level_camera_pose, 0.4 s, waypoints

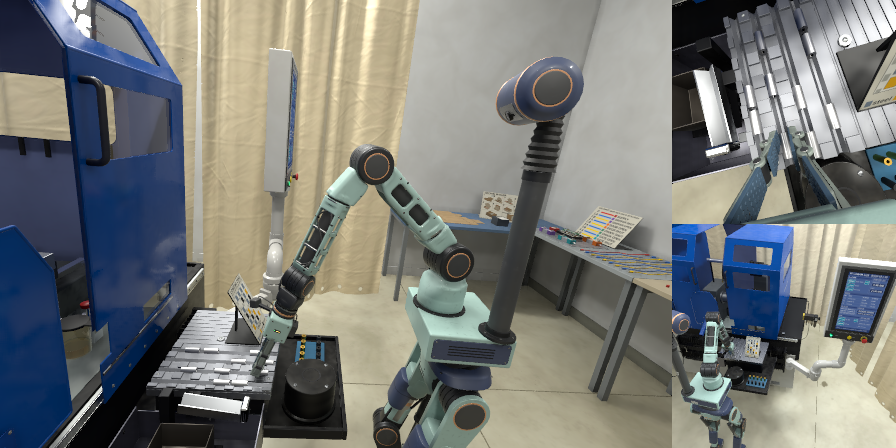R -157 642 788, -34 94 -3, -5 1 100, 17. Base. Camera 1514, 2 26 96, 100 -9 0
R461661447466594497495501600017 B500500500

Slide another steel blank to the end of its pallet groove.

R461661447465594497496501600031
